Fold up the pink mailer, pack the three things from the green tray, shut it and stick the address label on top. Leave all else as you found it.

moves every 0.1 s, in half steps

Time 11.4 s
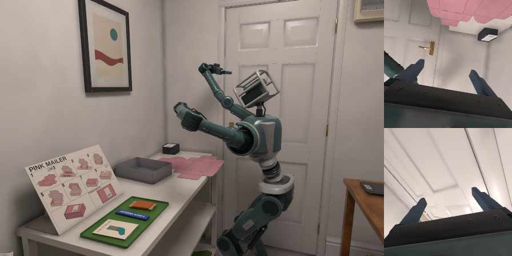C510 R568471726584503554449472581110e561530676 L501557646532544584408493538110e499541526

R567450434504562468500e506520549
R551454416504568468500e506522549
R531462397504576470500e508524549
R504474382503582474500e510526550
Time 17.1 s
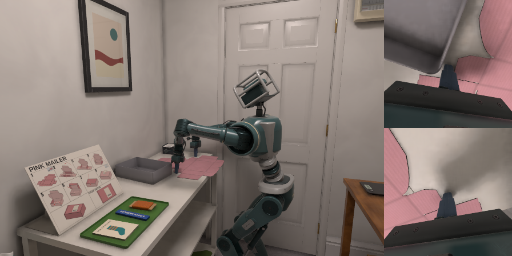C510 R506646739500600500551500586000e577580717 L474647642490599504534500594000e488557574

R500512500 L500512498500502500500
hold
hold
R499502496 L503504504500498500500
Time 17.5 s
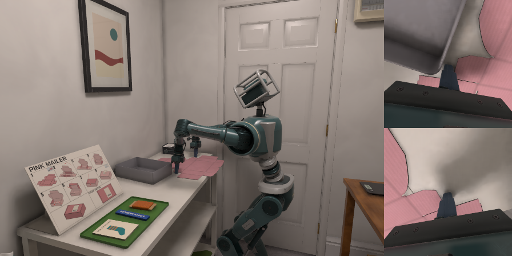C510 R506646739500600500552500586000e577581716 L474647642490599504535500594000e488558574

R497502490 L507502511
R496500485 L508500515
R496498487 L508498515
R497490492 L505490509
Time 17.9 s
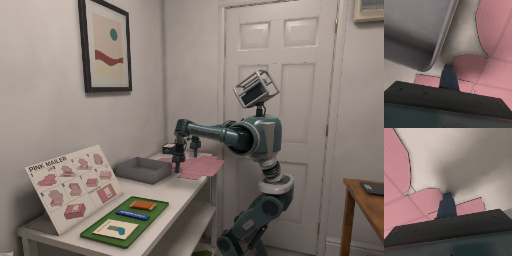C510 R506646737500600501552499586000e577580717 L475646644490599503534501594000e488558576

R497478494 L503478506
R495468489 L503466510
R496464485 L504462513
R492464481 L508464517
